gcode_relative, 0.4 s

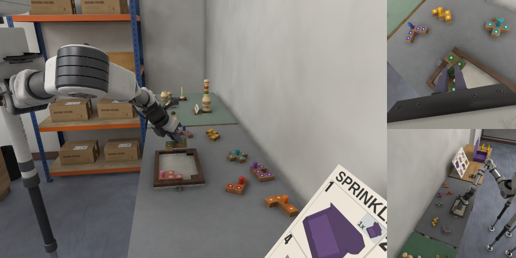R 675 144 101, 44 44 -79, 72 -70 1, 15. Base. Camera 593 -802 507, 15 92 -36, 99 -16 -1

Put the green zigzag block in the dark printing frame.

G91 G1 X-1.4 Y6.9 Z-27.4 A-0.1 B0.0 C1.9 S0.0
